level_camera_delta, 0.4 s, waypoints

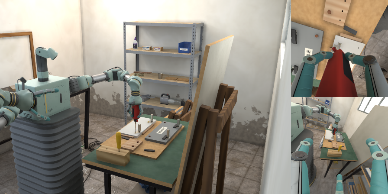R -454 397 1212, 61 29 74, 73 17 -67, 142, tips 0 -82 147, 71 41 147, -71 41 147. L -63 690 1814, 0 100 0, -93 0 -36, 38, tips 0 24 145, 24 -14 145, -28 -12 146. Base. Camera 859, 0 29 96, 100 -1 0

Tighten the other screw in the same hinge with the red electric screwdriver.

R499500501500500500500 L499499501500467500485t499479490i475522483m540505479 B500500500
